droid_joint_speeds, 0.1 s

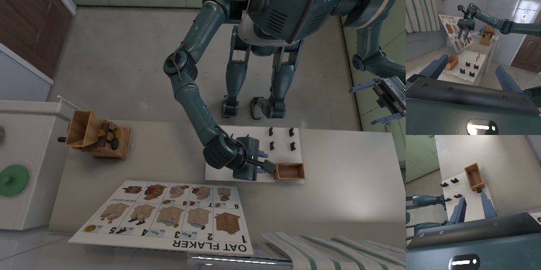R joints 81 28 -65 62 -70 84 -52, 587 -95 162, -3 67 -74, 99 -6 -9, 35. L joints 1 33 22 122 -67 76 -53, 389 218 190, 35 -93 -7, -93 -34 -10, 110. Torso joints 304. Base. Camera 680 -258 739, -28 -4 -96, -7 100 -2

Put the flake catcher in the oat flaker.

[-0.05, -0.39, -0.21, -0.26, -0.29, -0.14, -0.32, 0.68, 0.00, 0.00, 0.00, -0.01, 0.00, 0.00, -0.01, 0.00, 0.000, 0.000, 0.000, 0.00]
